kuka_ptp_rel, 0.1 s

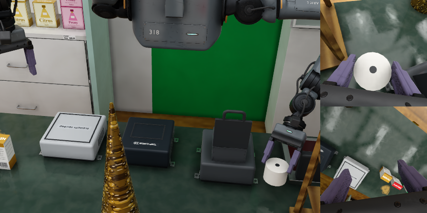R joints 140 -9 130 83 71 49 -18, 535 -379 459, 4 4 -100, 70 -72 0, 94. L joints 10 96 -56 125 0 -11 -106, 411 363 128, 64 -33 -69, -46 -89 0, 71. Torso joints 589. Camera 1388 130 960, -83 -12 -55, -14 99 0

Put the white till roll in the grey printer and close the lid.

L: PTP_REL {A1 0.25, A2 2.36, A3 0.45, A4 0.11, A5 -0.94, A6 4.72, A7 -1.35}
L: GRIP(61.1)
